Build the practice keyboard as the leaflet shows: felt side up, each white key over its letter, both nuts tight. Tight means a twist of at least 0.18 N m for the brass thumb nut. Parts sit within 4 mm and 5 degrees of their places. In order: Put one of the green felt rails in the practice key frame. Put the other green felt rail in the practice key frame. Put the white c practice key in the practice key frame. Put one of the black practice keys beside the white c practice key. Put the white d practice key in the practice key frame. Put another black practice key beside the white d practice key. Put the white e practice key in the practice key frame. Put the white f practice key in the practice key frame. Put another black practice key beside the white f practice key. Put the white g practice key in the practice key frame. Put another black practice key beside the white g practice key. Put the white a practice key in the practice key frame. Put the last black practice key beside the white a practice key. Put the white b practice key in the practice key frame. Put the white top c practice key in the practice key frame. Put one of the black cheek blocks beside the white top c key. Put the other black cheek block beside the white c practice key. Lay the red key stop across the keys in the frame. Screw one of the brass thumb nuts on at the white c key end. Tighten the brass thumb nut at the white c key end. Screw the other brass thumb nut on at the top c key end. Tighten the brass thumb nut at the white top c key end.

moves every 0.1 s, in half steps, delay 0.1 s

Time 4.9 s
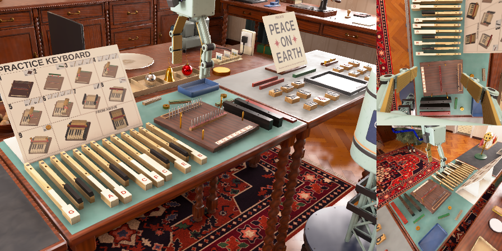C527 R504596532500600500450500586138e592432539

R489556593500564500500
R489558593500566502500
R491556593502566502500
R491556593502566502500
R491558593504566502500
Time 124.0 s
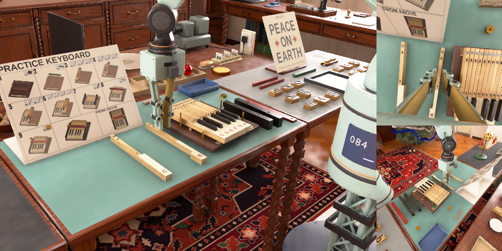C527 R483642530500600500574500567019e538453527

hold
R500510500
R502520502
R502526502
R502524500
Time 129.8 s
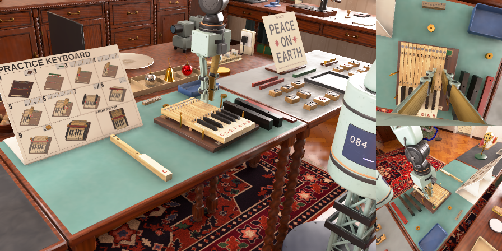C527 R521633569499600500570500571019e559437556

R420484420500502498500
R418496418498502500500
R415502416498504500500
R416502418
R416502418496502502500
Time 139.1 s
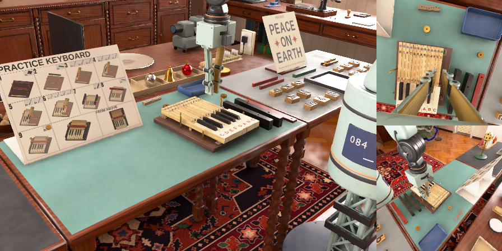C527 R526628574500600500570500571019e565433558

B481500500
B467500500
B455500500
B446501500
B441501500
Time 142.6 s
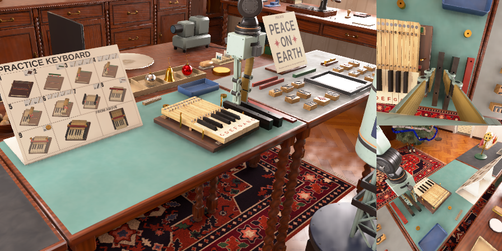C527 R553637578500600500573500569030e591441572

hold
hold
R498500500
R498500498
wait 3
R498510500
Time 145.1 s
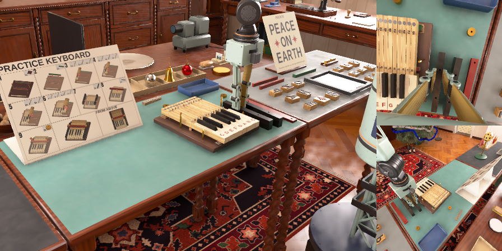C527 R553643578500600500573500569021e586446573

R494434496
R486422495
R469420490500498498500
R455426485
R444446482500496498500
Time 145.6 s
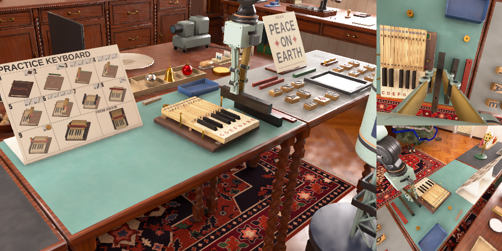C527 R549626576500600500572500569021e597435570

R444464482
R457488485
R471504490498498502500
R486510495
R496508498
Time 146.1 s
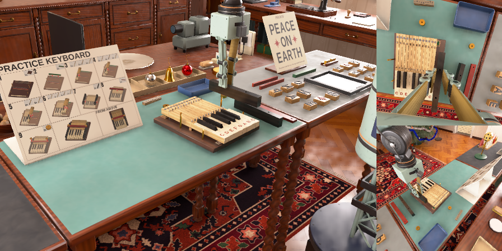C527 R537620573501600500570499571021e598434566

R500504500
hold
hold
R500500500
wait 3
R502504500
R502508500
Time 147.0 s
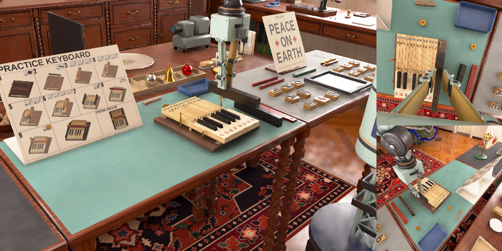C527 R537621573500600500570500571021e597435567

R502512500
R500516500
R500524500
R500532500
R500536500
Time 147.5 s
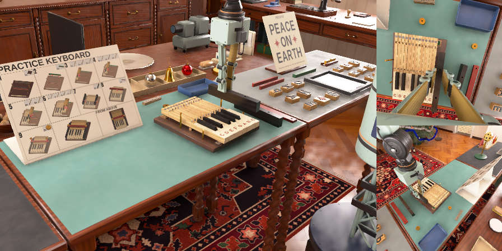C527 R538625573500600500570500571021e594437567

R500536500
R498550500
R498548500500502498500
R500526500
R500520500
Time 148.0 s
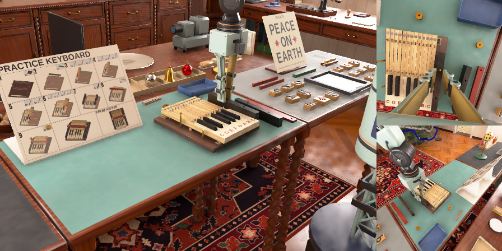C527 R538635573501600500571500571021e587443568

R500514500
R500510500
R500504500
hold
hold
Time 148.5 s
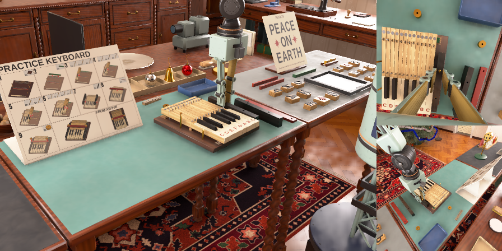C527 R538638573500600500571500570021e585445568

R500500500500500502510
R500500500500500502509
hold
hold
hold
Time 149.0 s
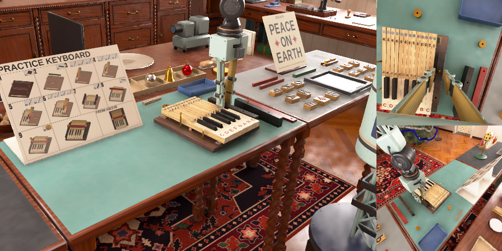C527 R538638573500600499571500570031e585445568

hold
R500486500
R502462502
R519440509
R544432519500504498500
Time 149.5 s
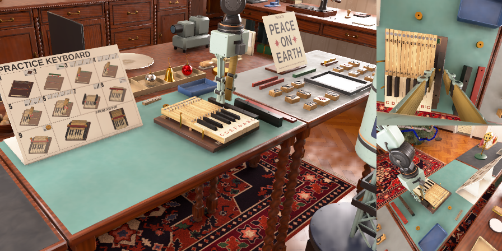C527 R538633573499600500571501570030e588443568

R569454531500506498500
R587494539500508498500
R591532541500508498500
R583548540500508498500
R564546529502506498500
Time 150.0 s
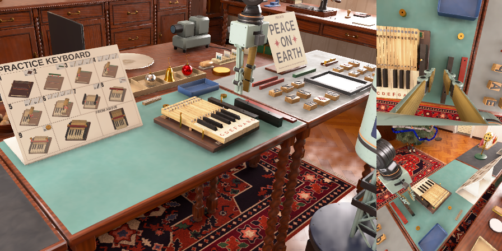C527 R557629581499600499575501566030e599434574

R539540517
R521530506
R506518504
hold
R500502500
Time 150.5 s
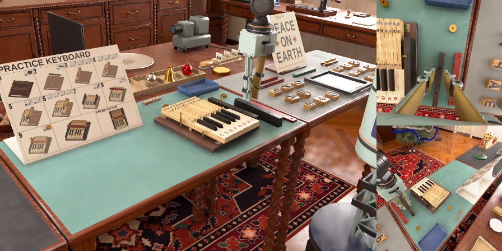C527 R565637585499600500576501565030e594438579

hold
hold
hold
R500510500
R500518502
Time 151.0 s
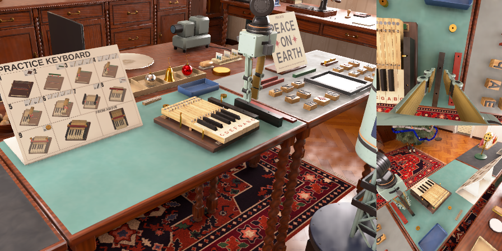C527 R565638585500600500576500565030e594439579

R500526502
R500524502
R500520500
R500512500
R502506500
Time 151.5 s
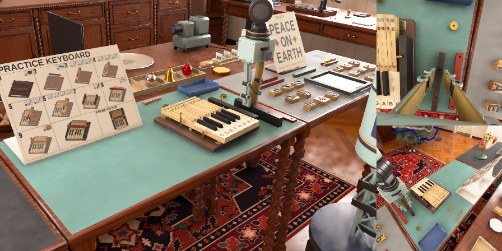C527 R565643585500600500576500565030e590443580

R500502500
hold
hold
R500500500500502500470
hold
R500500500500500500500
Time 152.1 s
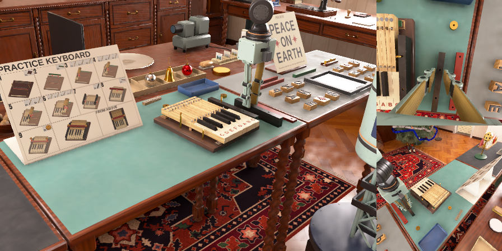C527 R565644585500600500577500564030e589444580

hold
hold
hold
R500488500
R498466498
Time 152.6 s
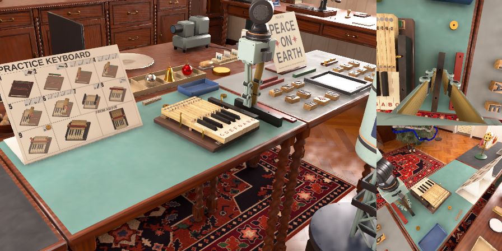C527 R565644585500600500576500564021e589444580

R489440491
R477420482
R462420469500498498500
R444430454
R426450443498496498500
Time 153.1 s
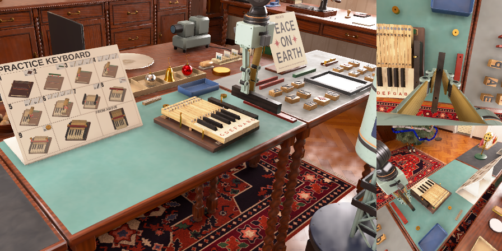C527 R559627581500600501576500565021e600433574

R419468436
R413482434498496502500
R412490430
R414492430498496504500
R414496430496496502500
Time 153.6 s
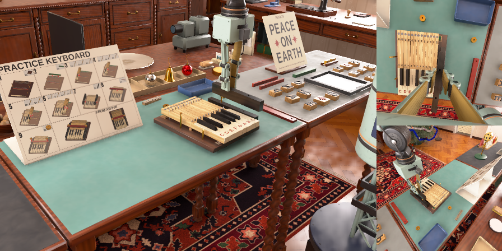C527 R538620564501600501574498567021e598433562

R413494432496496502500
R413494432
R412496430496496504500
R413496432
R419500436498496504500
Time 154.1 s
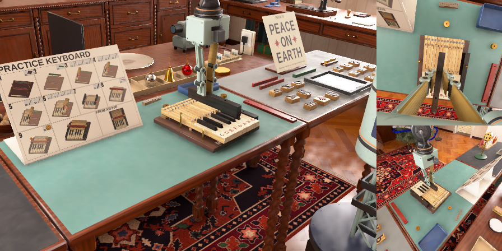C527 R516618547502600501572498570021e589441551

R427502441
R440508452498498504500
R460512469
R477514484
R492510495
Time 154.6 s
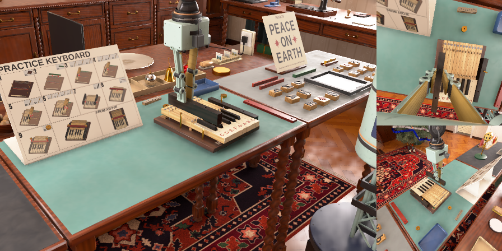C527 R500620535501600501571498571021e581450543

R500508500498498502500
hold
R500502500
hold
hold
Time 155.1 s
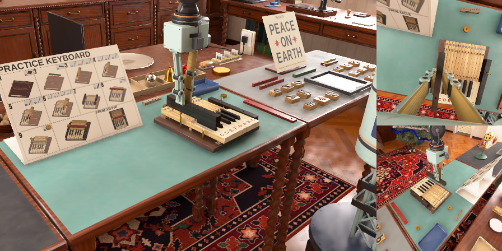C527 R500621535500600500570500571021e581450543

hold
R500504500
R500508500
R500514500500502500500
R500516500
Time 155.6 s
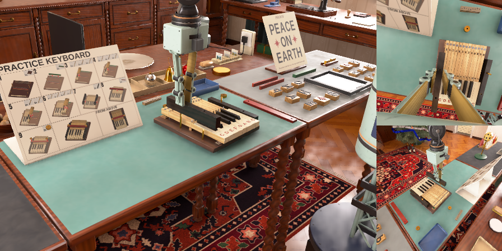C527 R500622535500600500570500571021e580451543

R500524500
R500530500
R500534500
R500534500
R500534500
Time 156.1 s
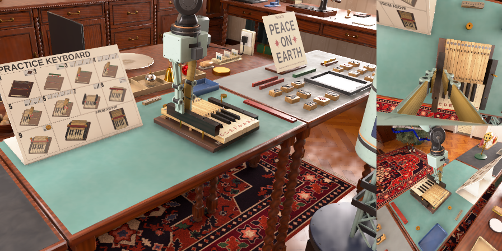C527 R500630535500600500571500571021e577455543

R500534500
R500530500
R500524500
R500514500
R500506500
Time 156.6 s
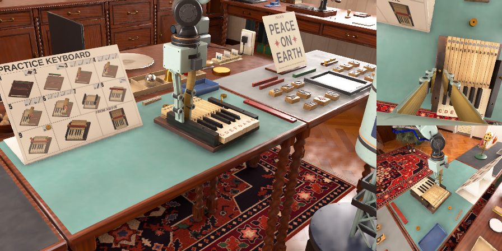C527 R500638535500600500571500571021e573460542

R500502500
hold
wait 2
R500500500500500500516
hold
hold
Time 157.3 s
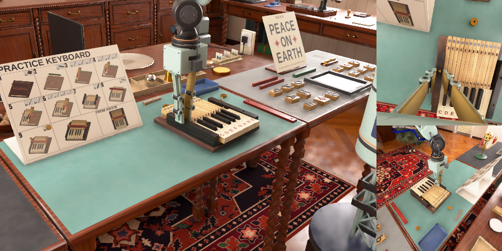C527 R500638535500600500571500571021e572460542

hold
hold
hold
R500486500
R502464500
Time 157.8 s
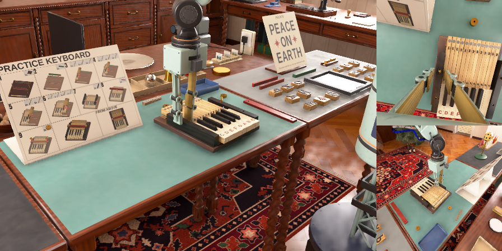C527 R500638535500600500571500571037e572460542

R508436503
R515416509
R532410522
R555420536
R574448547
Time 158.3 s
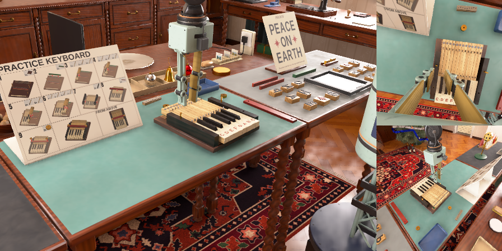C527 R505620538499600500571501571037e582449544

R586482554500502496500
R591510559
R593528561500502496500
R591532559
R591534557
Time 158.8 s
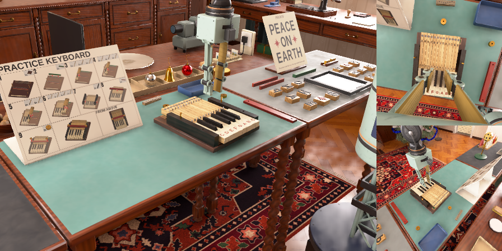C527 R527618552498600499572502570037e594437553

R591536557502502496500
R593536557
R591534557
R591532557
R591534557
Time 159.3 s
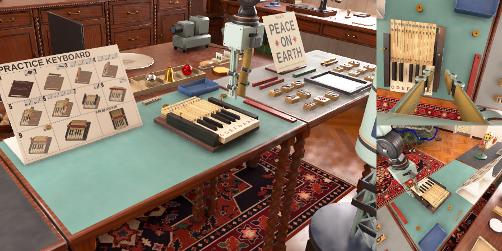C527 R550627567499600499572502569037e597434563

R591536557502502496500
R591536557
R591536557502502498500
R586536554
R576536546502502498500
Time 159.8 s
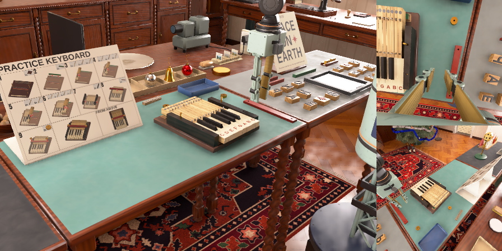C527 R574636582499600499573502568037e597436576

R559534536
R540532523
R525526512
R510518505
R504508502500500498500
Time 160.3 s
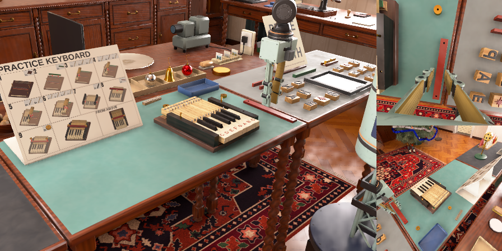C527 R585644589499600500574501568037e593441587

hold
hold
hold
R498510500
R496520502
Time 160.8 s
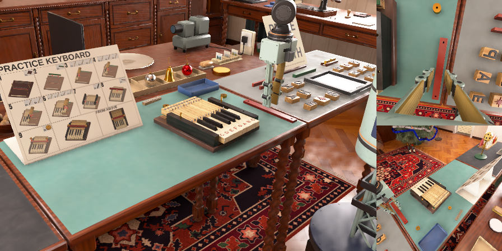C527 R585644589500600500574500568037e593442587

R496528502
R498526500
R500520500
R500514500
hold
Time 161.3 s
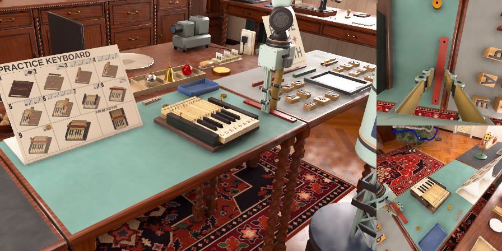C527 R585650589500600500574500568037e587447589

R500502500
hold
hold
R500500500500500500463
hold
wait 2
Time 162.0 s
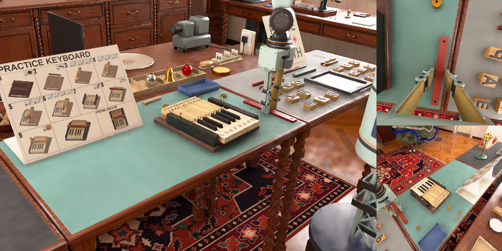C527 R585651589500600500574500568037e586448589

hold
hold
R498496500
R496474498
R492450495500494500500
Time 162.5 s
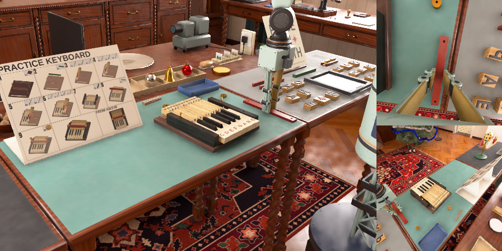C527 R585650589500600500574500568027e587448589

R477428486500482500500
R456422479500470500500
R433430467500456498500
R415446458500444498500
R402466453500436498500
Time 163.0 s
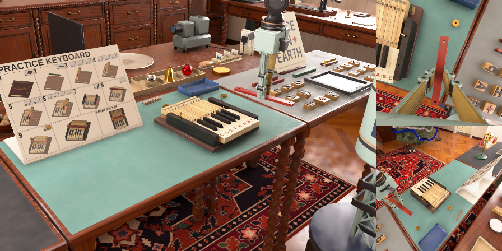C527 R574633584500600501554500584027e600434579

R400476451498432500500
R398486448496432502500
R398488448496432504500
R396488448496432504500
R398488450498432504500
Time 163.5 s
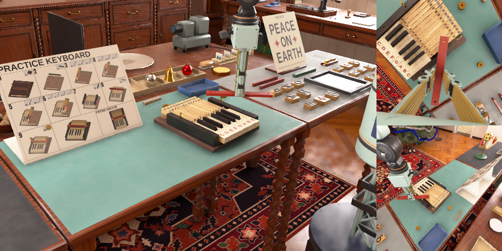C527 R548627572502600501496499600027e597435567

R398490450498430504500
R400494449498432504500
R406496453496438504500
R419504460496446504500
R442512472498460504500
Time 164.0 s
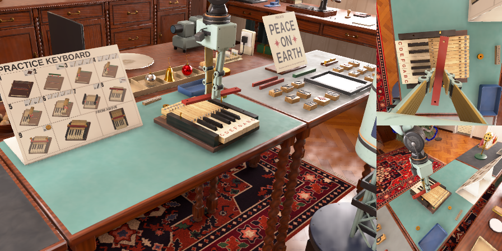C527 R523625559502600501441500581027e589441558

R463518483498476504500
R483516491498488504500
R496510498
R502506500
hold
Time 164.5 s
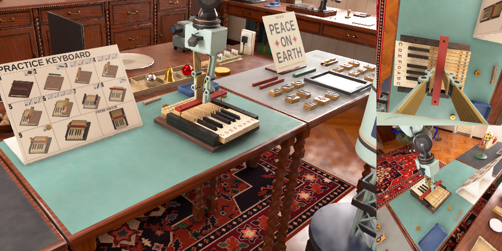C527 R516628556500600500429500570027e584446556

R500502500
hold
hold
hold
R500504502
R500508504
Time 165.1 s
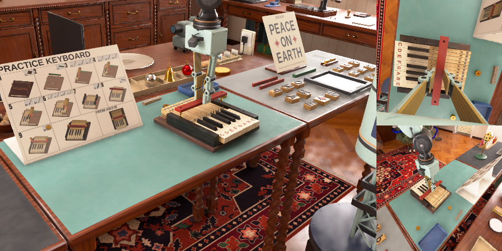C527 R516629556500600500429500570027e583447556

R500512502
R502516500
R500520500
R500522500
R500518500
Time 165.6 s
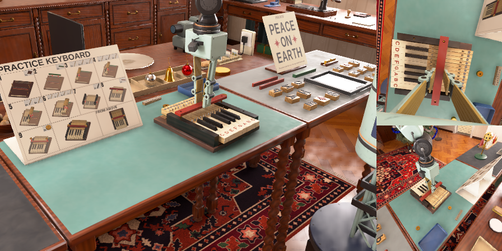C527 R517633556500600500429500570027e581449556

R500516500
R500512500
R500508500
hold
hold
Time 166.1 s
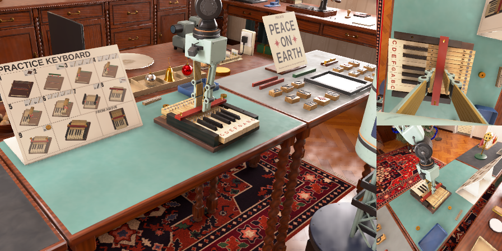C527 R517636556500600500429500570027e579451556

R500500500500500500510
R500500500500500500509
hold
hold
R500496500
R498478502500498500500
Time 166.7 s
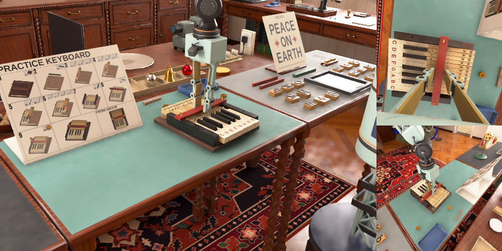C527 R517636556500600500429500570036e579451556

R493458509500494500500
R476448524500476500500
R455458544500456500500
R440482559500440498500
R433506565500434498500
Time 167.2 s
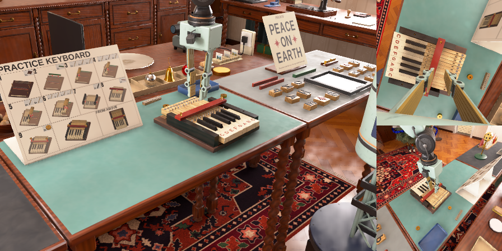C527 R510626562500600500415500553036e583447559

R429528568500432500500
R429538570502430502500
R431542569502430504500
R431544565500432504500
R438544559500440504500
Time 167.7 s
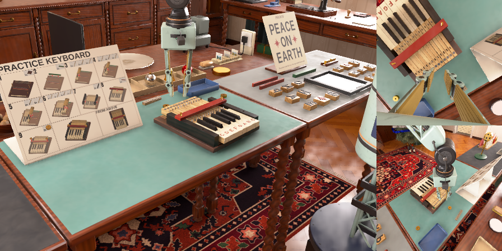C527 R493633579502600499400502494036e572460570

R448544550502450504500
R467538535502466504500
R480532522502480506500
R493522511
R498512502502498504500
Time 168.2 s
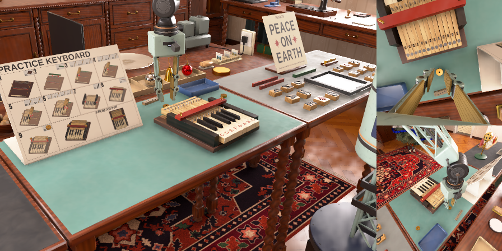C527 R483643589501600499408501461036e564474577

R500504500
hold
R500502500
hold
hold
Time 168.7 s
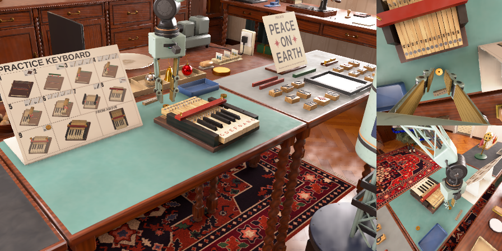C527 R483644589500600500408500461036e564474577

hold
R500510502
R500522504
R498530502
R500528500
R500522500
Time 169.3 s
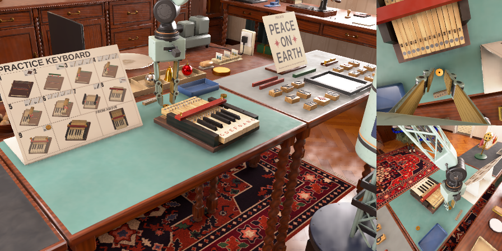C527 R483647589500600500408500461036e562477577

R500514500
R500508500
hold
hold
hold
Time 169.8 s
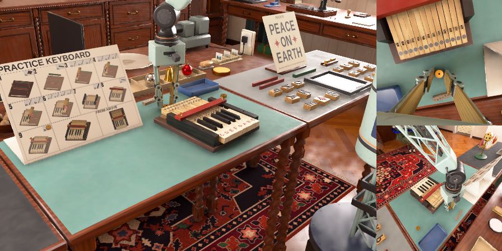C527 R483651589500600500408500461036e561479577

R500500500500500500464
hold
hold
hold
R500496500
R502474494500496500500
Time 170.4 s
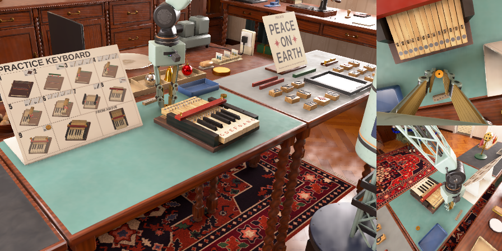C527 R483651589500600500408500461026e561479577

R505452484500490500500
R511436461500480500500
R518436440500470498500
R522446426500462498500
R522458422500460498500
